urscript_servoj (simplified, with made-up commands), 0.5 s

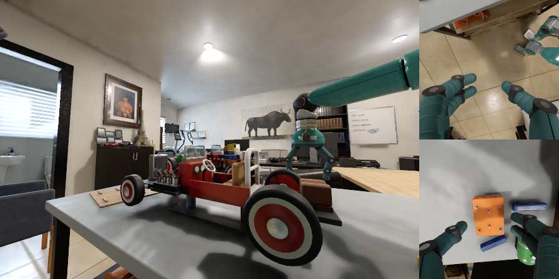R joints 115 82 -84 76 102 -87 -28, 586 -407 72, 0 0 -100, 67 74 0, 70, tips 0 -44 146, 12 42 147, -12 43 147. L joints 121 105 -62 118 -62 107 -103, 392 343 216, 0 0 -100, -87 -50 0, 39, tips 0 29 145, 12 -28 147, -12 -28 146. Torso joints 353. Base. Camera 178 -14 153, 99 -16 7, -16 -99 0
right: servoj([2.0071, 1.4336, -1.4681, 1.3345, 1.7837, -1.5246, -0.4926])
right: rq_move(114)
right: set_thumb([0.000, -0.044, 0.146])
right: set_index([0.012, 0.042, 0.147])
right: set_middle([-0.012, 0.043, 0.147])
left: servoj([2.1166, 1.8249, -1.0757, 2.0522, -1.0906, 1.8625, -1.8033])
left: rq_move(175)
left: set_thumb([0.000, 0.029, 0.145])
left: set_index([0.012, -0.028, 0.147])
left: set_middle([-0.012, -0.028, 0.146])
set_torso([0.353])
set_base([0.000, 0.000, 0.0000])

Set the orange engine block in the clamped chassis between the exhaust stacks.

right: servoj([1.9737, 1.4301, -1.4679, 1.3439, 1.7759, -1.4901, -0.4895])
right: rq_move(113)
left: servoj([2.1160, 1.8246, -1.0763, 2.0524, -1.0910, 1.8615, -1.8033])
left: rq_move(174)
left: set_thumb([0.000, 0.029, 0.146])
left: set_index([0.012, -0.028, 0.146])
